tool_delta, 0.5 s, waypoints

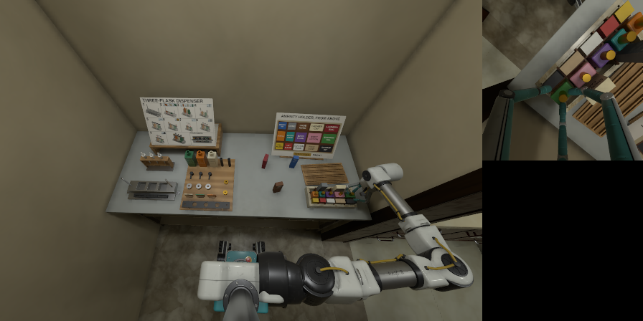R 626 1004 356, -1 100 3, -24 -3 97, 36, tips 0 -33 199, 17 10 200, -17 10 199. Base. Camera 1100, -1 87 50, 100 1 0

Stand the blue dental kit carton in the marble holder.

R538552428500500500501t500500500i500500500m500500500 B500500500
